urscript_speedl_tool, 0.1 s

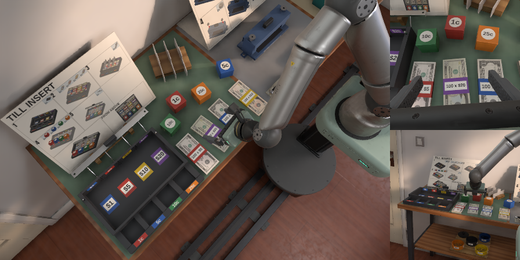R 82 923 349, -53 74 40, 60 0 80, 110. Base. Camera 1038, 1 94 33, 100 -1 0

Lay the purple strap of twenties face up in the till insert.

speedl(in_tool([-0.035, -0.006, 0.044, 0.00, 0.00, 0.00]), a=5)
rq_move(0)
set_base([0.000, 0.000, 0.00])
